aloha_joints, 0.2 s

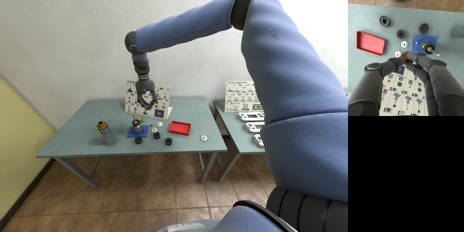R joints 118 20 -116 98 -71 23 90, 780 -39 260, 0 0 -100, 24 97 0, 3, tips 0 -14 176, 15 12 178, -15 11 178. Torso joints 643. Base. Head -16 41. Camera 138 -27 706, 72 -21 -66, -28 -96 0
[2.061, 0.351, -2.024, 1.717, -1.234, 0.405, 1.573, 0.02, 0.000, -0.014, 0.176, 0.015, 0.012, 0.178, -0.015, 0.011, 0.178, 0.643, 0.000, 0.000, 0.000, -0.281, 0.716]

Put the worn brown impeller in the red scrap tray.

[2.065, 0.431, -2.052, 1.779, -1.230, 0.379, 1.545, 0.00, 0.000, -0.010, 0.175, 0.015, 0.008, 0.176, -0.015, 0.006, 0.177, 0.642, 0.000, 0.000, 0.000, -0.278, 0.717]
